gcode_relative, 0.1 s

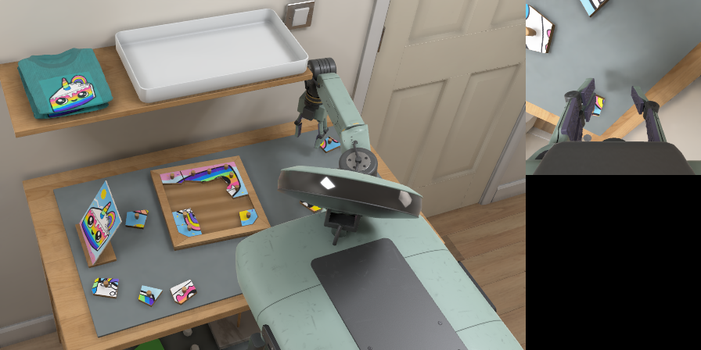R 818 -333 68, 0 0 -100, 80 60 0, 60. Base. Camera -504 538 1463, 62 -34 -71, -40 -91 9

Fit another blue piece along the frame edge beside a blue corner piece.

M100 (base) 0.0 -15.2 0.0
